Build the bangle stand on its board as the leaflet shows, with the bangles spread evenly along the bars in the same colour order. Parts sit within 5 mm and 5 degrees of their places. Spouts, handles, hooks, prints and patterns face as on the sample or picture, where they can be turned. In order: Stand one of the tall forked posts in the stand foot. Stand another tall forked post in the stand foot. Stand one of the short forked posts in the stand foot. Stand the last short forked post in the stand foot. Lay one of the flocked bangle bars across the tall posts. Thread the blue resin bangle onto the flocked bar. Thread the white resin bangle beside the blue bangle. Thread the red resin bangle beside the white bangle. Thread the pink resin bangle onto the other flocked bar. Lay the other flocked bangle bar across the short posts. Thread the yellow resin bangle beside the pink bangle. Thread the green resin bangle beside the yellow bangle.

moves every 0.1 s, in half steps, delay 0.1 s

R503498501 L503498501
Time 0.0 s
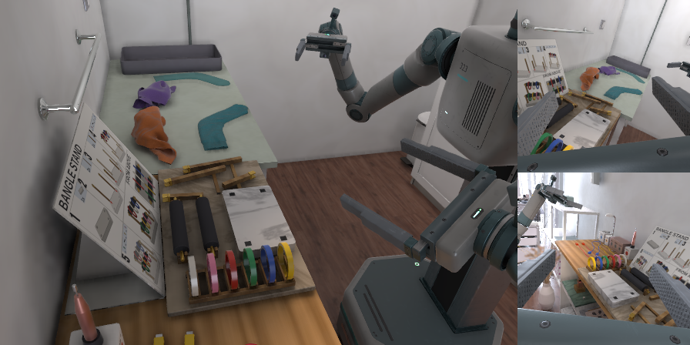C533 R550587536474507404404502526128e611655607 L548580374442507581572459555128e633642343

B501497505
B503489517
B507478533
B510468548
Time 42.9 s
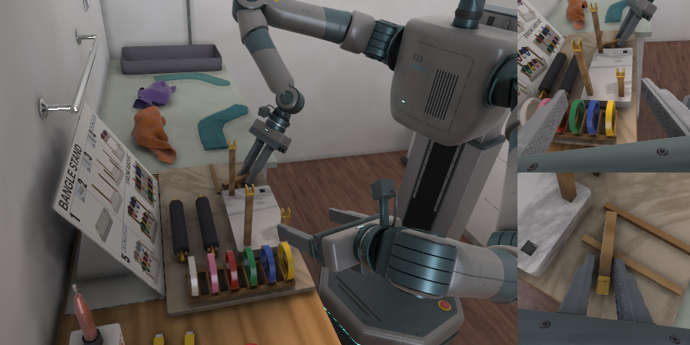C533 R496664485454582466440500580014e496556567 L527617385461547579590500544100e621620369

hold
R503496501
R503488501
R503476501500498500500e502498517
R505464502506492504500e503496519
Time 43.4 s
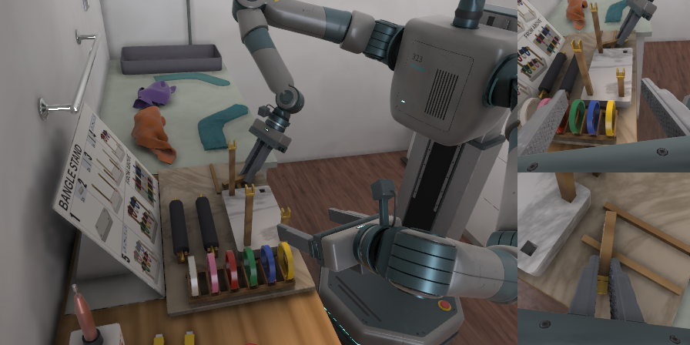C533 R496663485454582466440500580014e496556567 L527617385461547579590500544100e621620369

R512458501513486507500e503490510
R518462500521478510500e502492495
R521466496524472512500e500498487
R521472496530470514500e495508482
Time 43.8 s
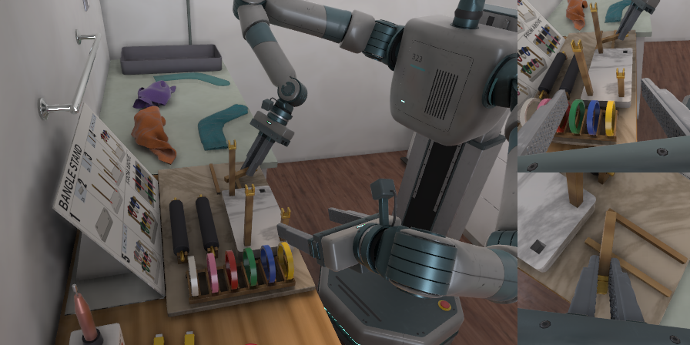C533 R497657485454583468435493575014e497554570 L527617385461547579590500544100e621620369

R521474498530468514500e496514479
R521476498530468514500e496510475
R521476498530468514500e497504472
R519476497530468514500e499500467
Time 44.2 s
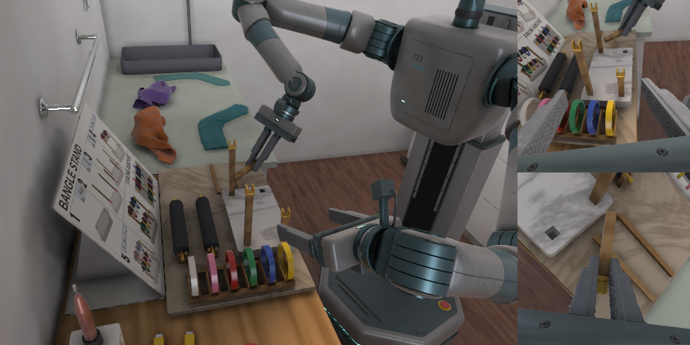C533 R501653484452584474423475559014e496556567 L527617385461547579590500544100e621620369

R518478495530470514500
R515478495530470514500
R513480494530468514500
R511482495530468514500
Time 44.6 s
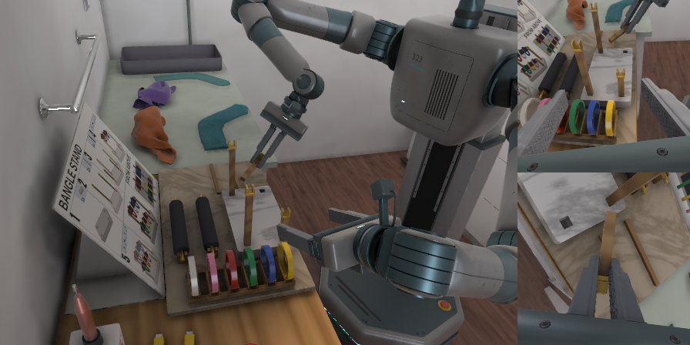C533 R504649483449584480417459537014e496553560 L527617385461547579590500544100e621620369

R510484493530468514500
R508486494530470514500
R505486493530470514500
R504488491530470514500e507486456
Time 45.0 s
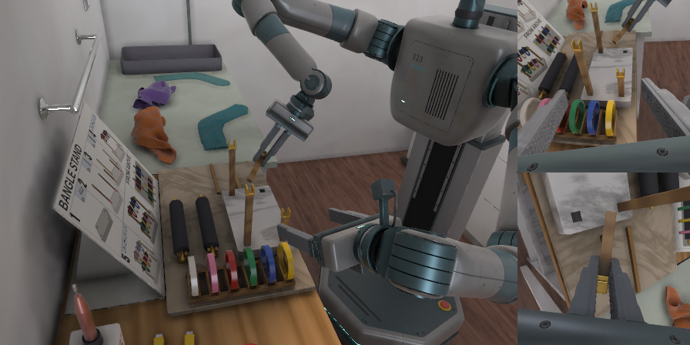C533 R505646482445582484416447511014e498547550 L527617385461547579590500544100e621620369

R504488491530468514500e505496462
R503490492530468514500
R503490492530468514500
R502488490530470514500
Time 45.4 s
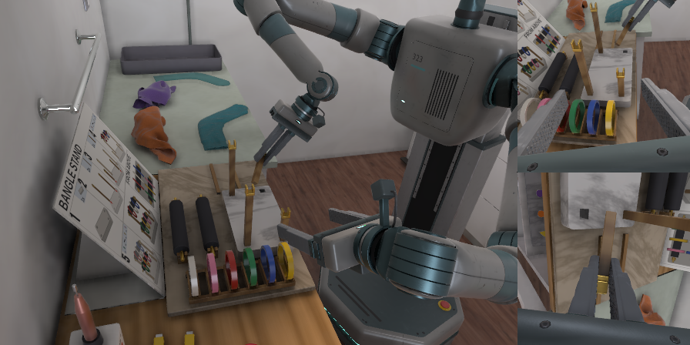C533 R506644480441580488422440485014e500545543 L527617385461547579590500544100e621620369

R504488489530470514500
R504486489530468514500e508496467
R503488492530468514500e503506474
R503488492529468512500
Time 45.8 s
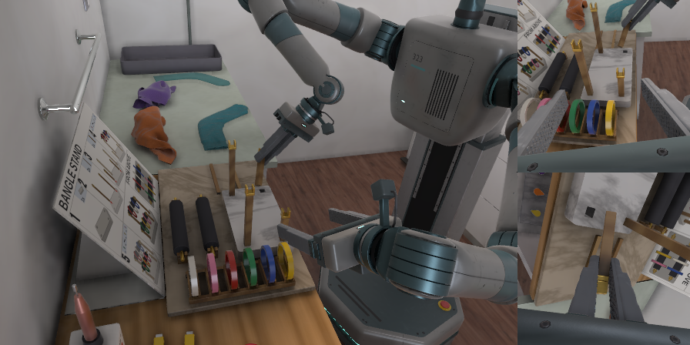C533 R506642478436576491433439459014e503541534 L527617385461547579590500544100e621620369

R502488490530468514500
R504486489530468514500
R504486489530470514500
R504486489530470514500e508500471
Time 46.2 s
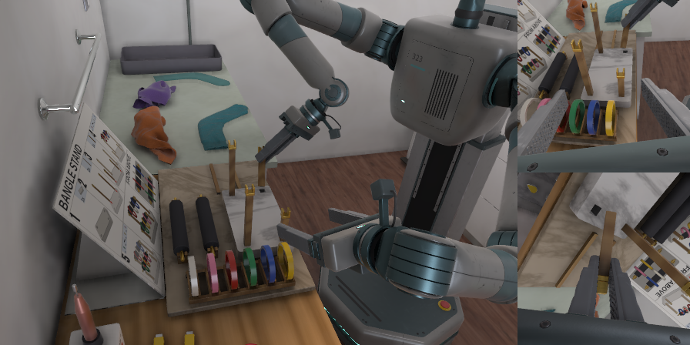C533 R506641476431572491448443436014e505540528 L527617385461547579590500544100e621620369

R501486488530470514500e504508478
R501488488530468514500e508502476
R501486488528468515500
R504484487530468514500
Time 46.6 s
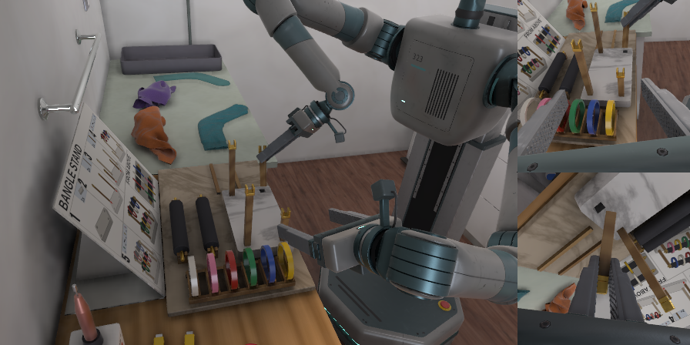C533 R507639473427568491466453418014e507539523 L527617385461547579590500544100e621620369

R504484487530468514500
R504484487530468514500
R502484486529468512500
R504482485529470512500e509494487
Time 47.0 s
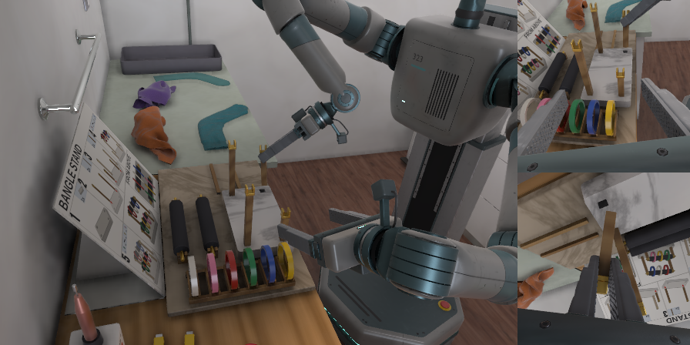C533 R507636471423563488488467406014e511535517 L527617385461547579590500544100e621620369

R504482485530470514500e504500489
R504484485530470514500
R504486485528468515500
R503496487524472512500
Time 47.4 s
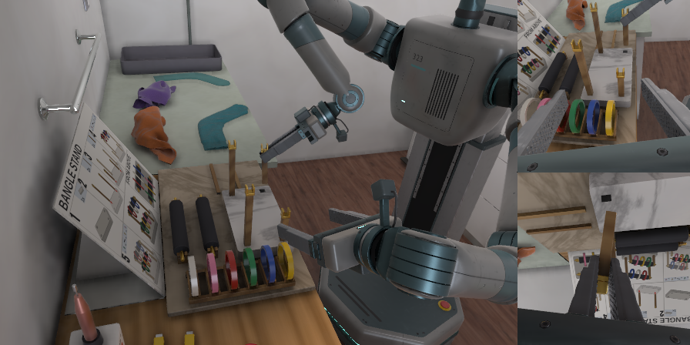C533 R507633467421559484508485401014e514533514 L527617385461547579590500544100e621620369

R504508491521478510500
R502520495513486507500e501522479
R500526500e487536491
R501520502e484532499
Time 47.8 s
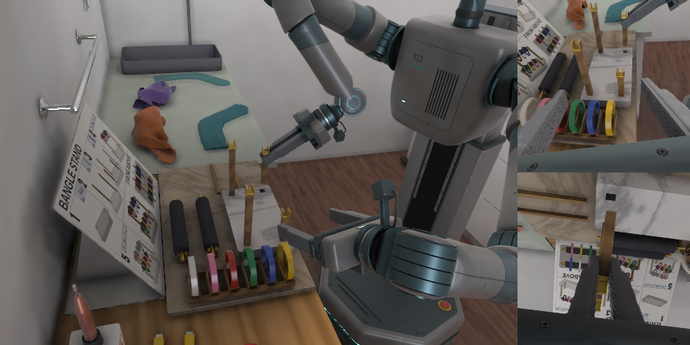C533 R508634465420556480523499403014e516533510 L527617385461547579590500544100e621620369

hold
hold
hold
hold
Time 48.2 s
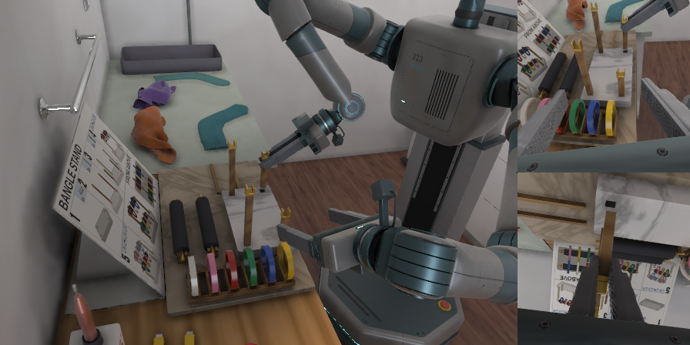C533 R508637465419556480524500403014e514536510 L527617385461547579590500544100e621620369

hold
hold
R500500504
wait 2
R499498503
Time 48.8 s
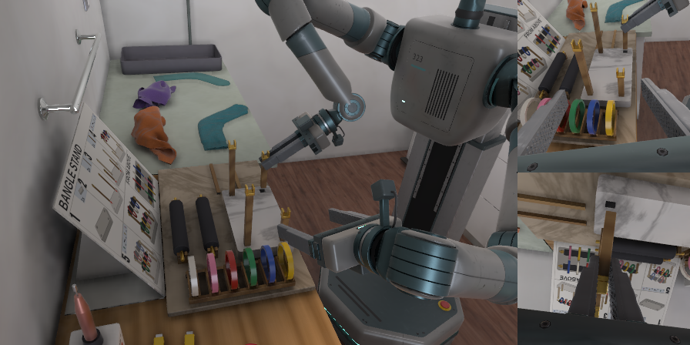C533 R508637465419556480524500403014e514537510 L527617385461547579590500544100e621620369

hold
hold
R500506504501500497500
R498514505501502497500
R498522505
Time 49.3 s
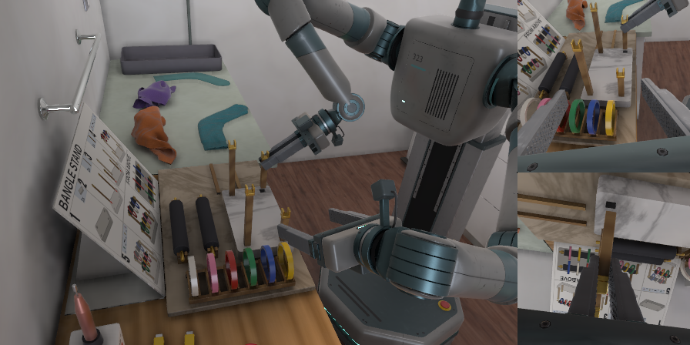C533 R508638465420556480524500403014e514537510 L527617385461547579590500544100e621620369

R499524503
R501522502
R501520502
hold
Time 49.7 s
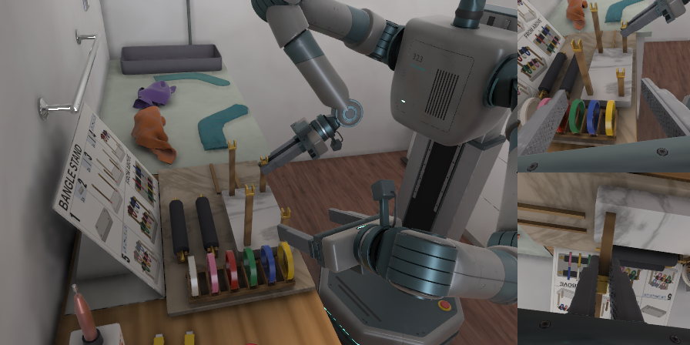C533 R507642465420557481523500403014e513540509 L527617385461547579590500544100e621620369

hold
hold
R499514503
R499520503
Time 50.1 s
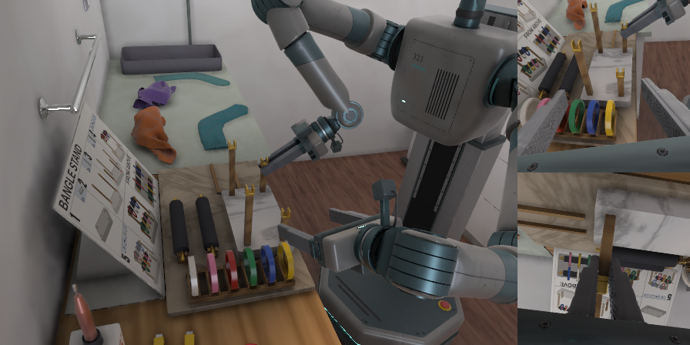C533 R507642465420556481523500403014e513542508 L527617385461547579590500544100e621620369

R496528502
R496532502
R495534503
R495530503
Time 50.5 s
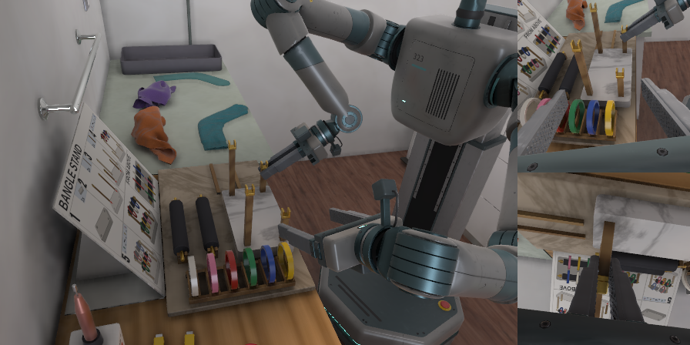C533 R507646465420556481523500403014e513544507 L527617385461547579590500544100e621620369

R495524503
hold
hold
hold
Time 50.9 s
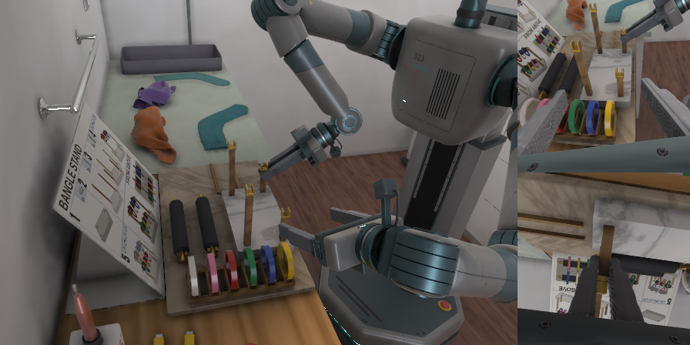C533 R507646465419556481523500403014e512546507 L527616385461547579590500544100e621620369

R495516503 L496502502499494498500
R497510504 L495504503498488496500
R497504504 L492510506498476492500
R500500504501500497526 L490514507496468488500
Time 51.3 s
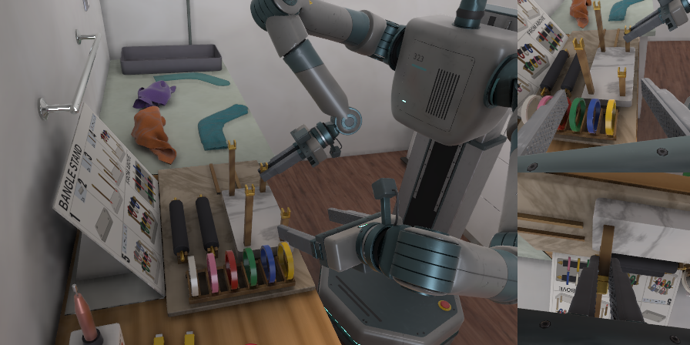C533 R507646465419556481523500403014e512546507 L527617385458548577588499548100e622621369

L491516509495460485500
R502496504 L492518511495458485500
R512490505 L491520513495456485500
R524486508 L491524513497456486500
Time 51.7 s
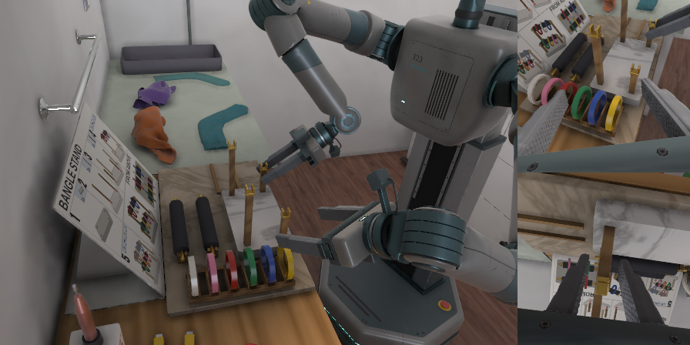C533 R507647465420557481523500403040e512545507 L524621386446554564573493568100e630625368

R537474511496504497500 L489526514497458486500
R546460511493508490500 L488530515497458486500e519522506
R539442507488514481500 L487532518495458485500e510522511
R531430504485520474500 L488534520495456485500
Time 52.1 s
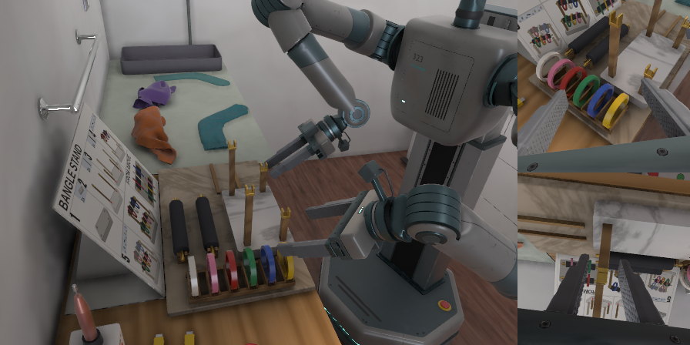C533 R514642467422559482521497402040e514543507 L522626388436561547552489585100e636629368

R523424502480524470500e493432575 L488534522495456485500
R522424500479526468500 L488534522495456485500
R517426498479526468500 L489534519496458484500
R510430497481526467500 L493534517496458484500
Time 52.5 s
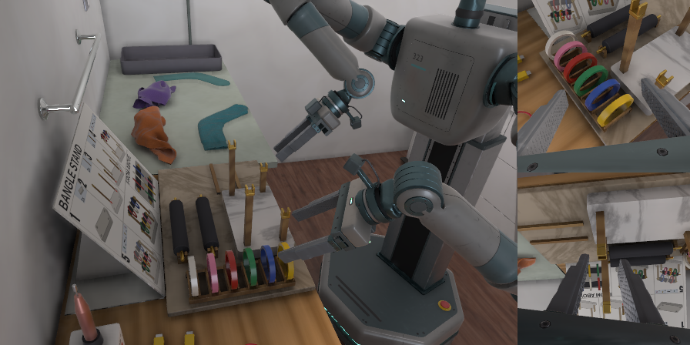C533 R518628467431571485505484401040e513531518 L520632391432569527526488596100e637632370

R497438499481526467500 L497532517496456484500
R487446500481526467504 L500528518495456485500
R473456500479526468500 L503524519495456485500
R460464500479526468504 L504524516495458485500
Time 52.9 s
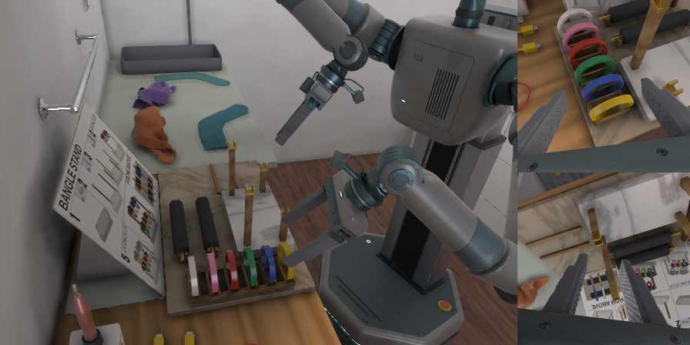C533 R517618466444582487484474405044e510525534 L519638394435575507499489599100e633635372

R445474501479526468500 L497530513495464487500
R432484503479524468504e473536592 L488538508496472488500
R419494503479524468500e474544587 L484536504498482492500
R410498503479526468503 L483530502
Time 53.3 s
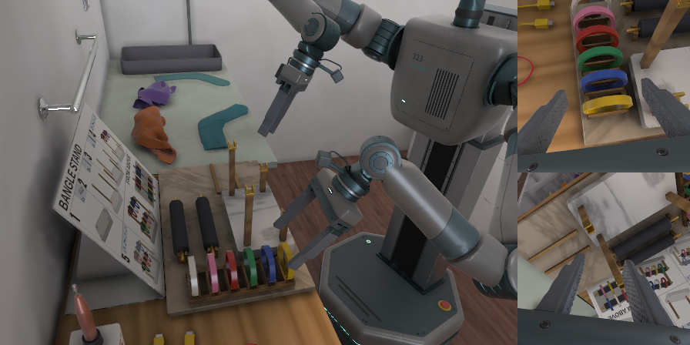C533 R507614466460590483464468413052e505529551 L518644396441580492477492597100e626636377

R407502502479526468500 L490518498
R407502502479526468507
R413510501480526470500
R419516498480526470500
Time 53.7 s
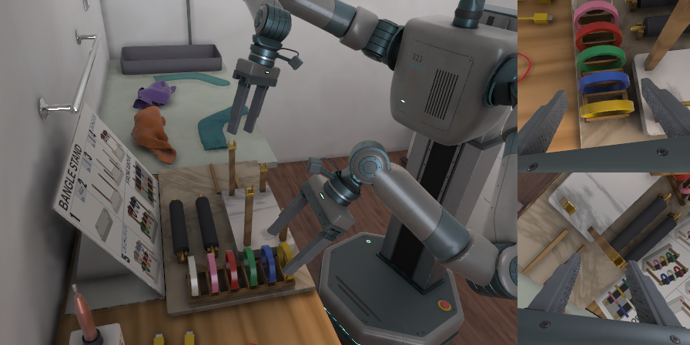C533 R490614466476594477444467424062e501538564 L516648396442581491475493596100e624638379

R428526496478526471500
R436534494478526471500
R447542493480526470500e487556513
R455548491479526468500e487558509
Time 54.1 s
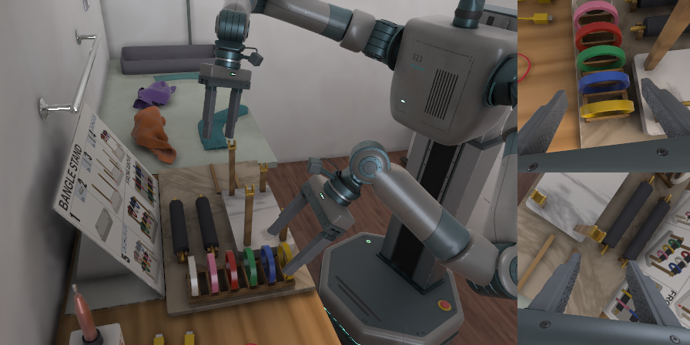C533 R477619465490594468426472439062e498548570 L516648396442581491475493596100e624638379

R465558488479526468500
R471566488479526468500
R479572486480526470500
R483576484480526470500
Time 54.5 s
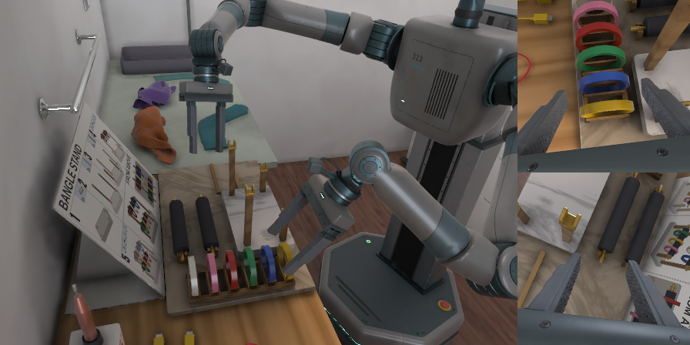C533 R471630463503591458413482454062e496559572 L516648396442581491475493596100e624638379

R485578483480526470500
R485578483480526470500
R490574480483522475500
R495568476486516480500
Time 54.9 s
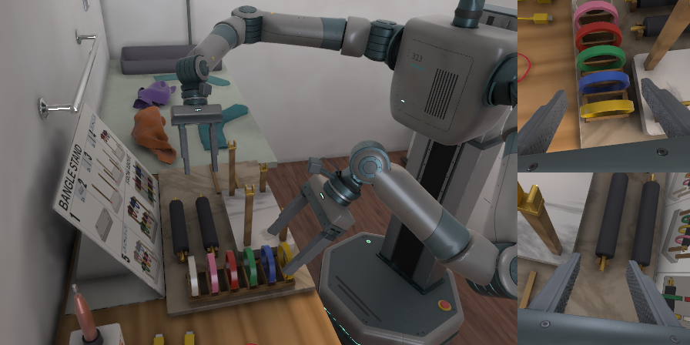C533 R467644460512584447405495470062e495572573 L516648396442581491475493596100e624638379

R503552474
R504536478496504496500
R506516486
Re499500489
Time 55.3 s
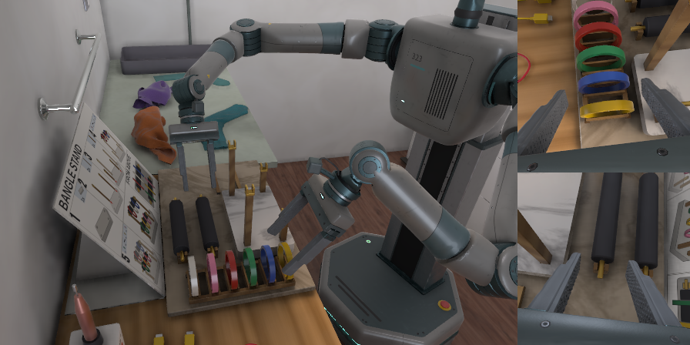C533 R467654456515580442403501476062e494582570 L516648396442581491475493596100e624638379

hold
hold
hold
hold
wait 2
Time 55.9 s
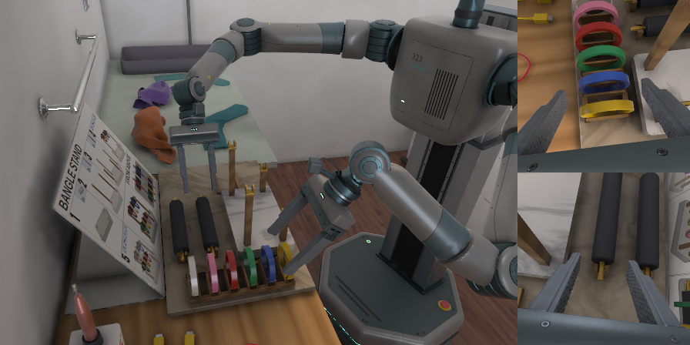C533 R467654455515580442403500476062e494581570 L516648396442581491475493596100e624638379

R504496498
L502498499
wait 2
R503498501
hold
R504502498500500500494 L500502500500500500497
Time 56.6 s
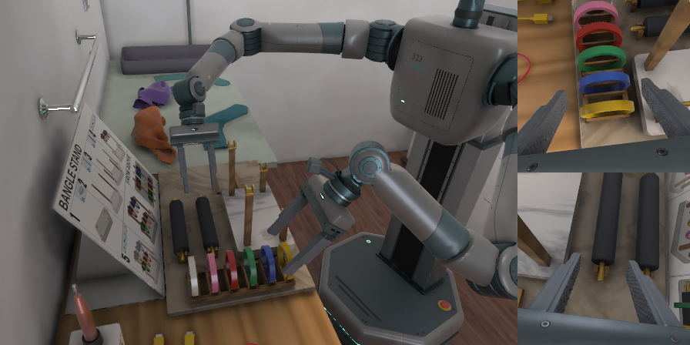C533 R468654455515580442403500476062e494581569 L516648395442581491475493597100e624638379

R505510493 L493512499
R507522483500500500488 L484526499
R510534475 L474540497500502500496
R511538472 L471542497
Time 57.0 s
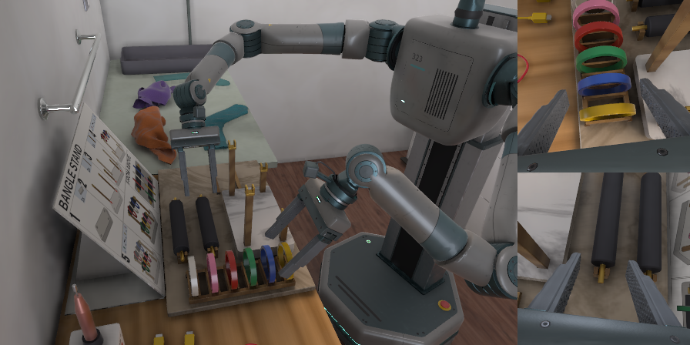C533 R468656453515580442403501476050e494582568 L514650395442581491475493596093e623638379

R510532475 L475538495
R507520483 L483524497
hold
L498502501
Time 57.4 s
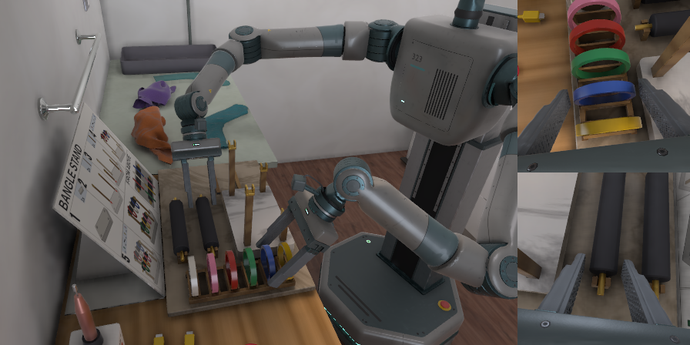C533 R469662449515580442403501476050e494586564 L510657395442581491476493597093e622640381

R503498501
R503498501501500502460 L503498501500500500460
R503498501501500502460 L503498501500500500460
R502498499500500500460 L503498501500500500460
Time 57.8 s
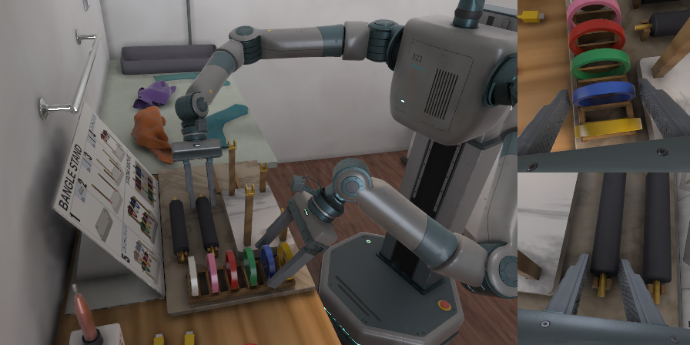C533 R469662449515580442403500476035e494586563 L509657395442581491476493597093e622640382

hold
L502498499500500500460
L502498499500500500490
R503492501 L502492499500500500490
R503484501 L503482501498500501490
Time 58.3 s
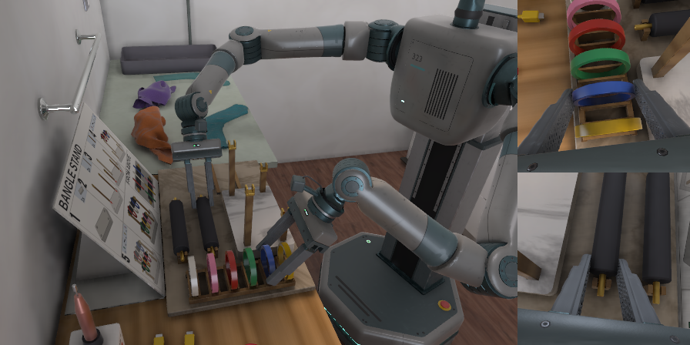C533 R469662449515580442403501476035e494586563 L509657394442581491476493597079e622640382

R501466502 L501460502
R499444503498500501500 L501438502500504500500
R498422505 L500422500500512500500
R497402508 L500418500500526500500e482456478
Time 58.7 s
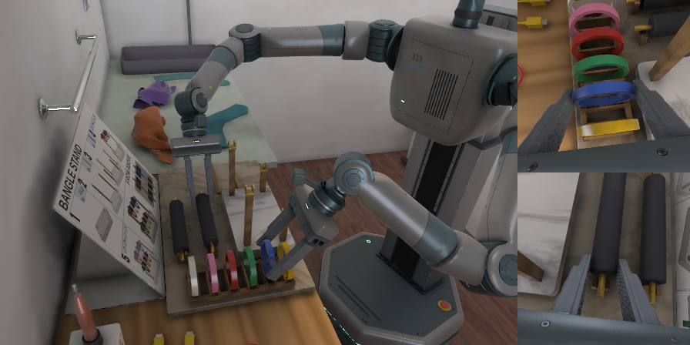C533 R469658449515580442403500476035e494583564 L509652395442581491476493597079e621638380

R501386511 L500420500499538503500e487454475
R510378511 L499422498499544503500e489452474
R518378513 L497422499499544503500
R527378513e506434517 L495426503498544501500
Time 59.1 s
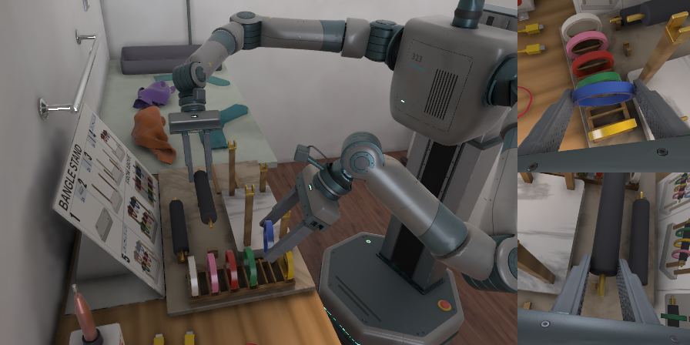C533 R469640451515580442403500476035e494574568 L509638394441581502496494600079e618630376

R528378515 L491430505498544501500
R530378516 L487434506498544501500
R530388516 L485438510499544503500
R530404516 L482442513499544503500
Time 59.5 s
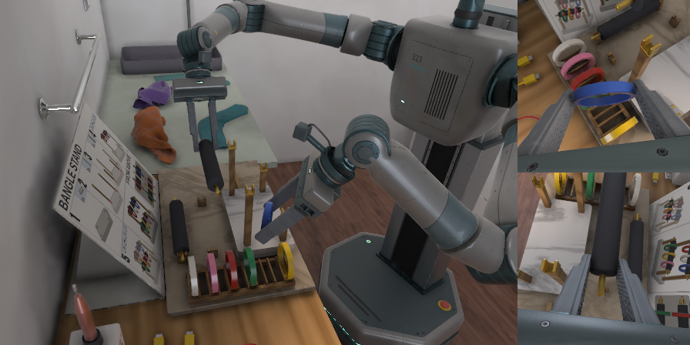C533 R473618453515580442403500476035e496562572 L507626395443581517523495597079e614620373

R528428515 L477448516497544504500
R523454515 L473452518496544502500
R517474512 L471456519496544502500
L470458520498544501500
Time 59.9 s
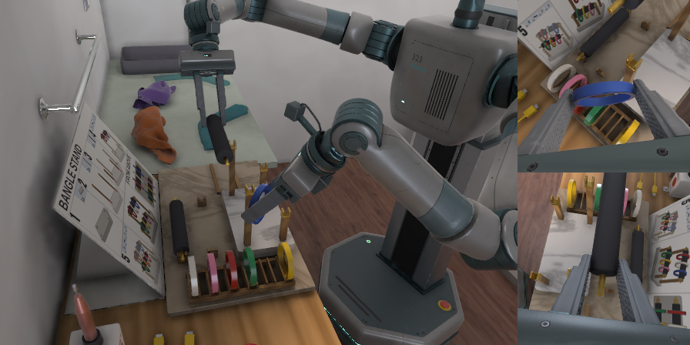C533 R478604456515580442403500476035e497556576 L503616397449580532549496587079e607611373

L471458519498542501500
L471460519496542502500
L475462517497544504500
L477466516497544504500
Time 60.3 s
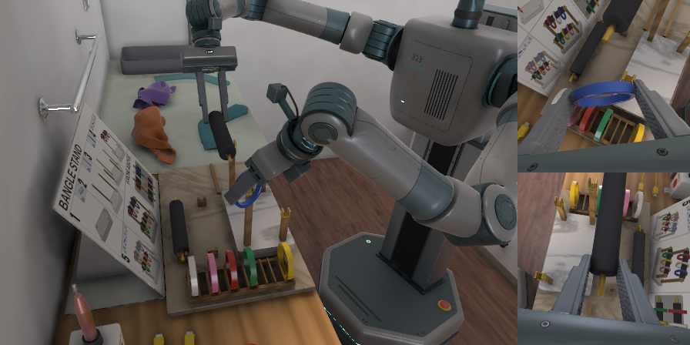C533 R479603457515580442403500476035e498555577 L497609401459580543570497571079e597600377

L482470513498544501500
L484476513496544502500
L490482512496542502500
L492486511496542502500
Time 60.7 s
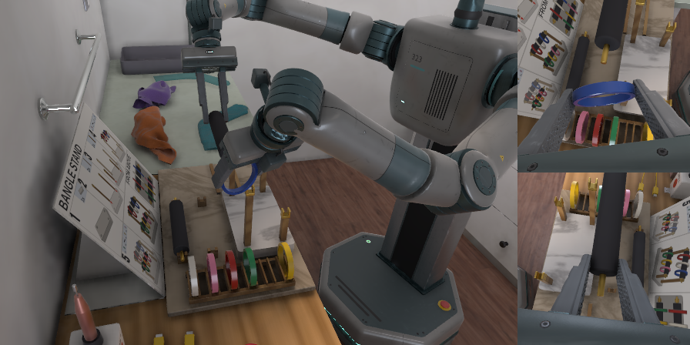C533 R479603457515580442403500476035e498555577 L493604403472581552587499549079e587588384

L497488508496536502500
L500492504498528501500
L504496503498516501500
hold
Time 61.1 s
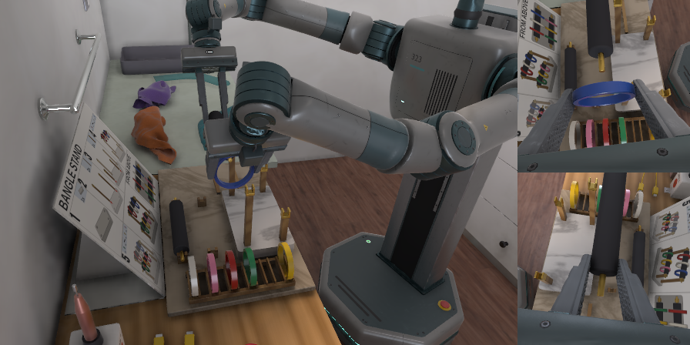C533 R479603457515580442403500476035e498555577 L491602405484581556596500527079e579576392

L505498502
R504498498498502501500
hold
hold
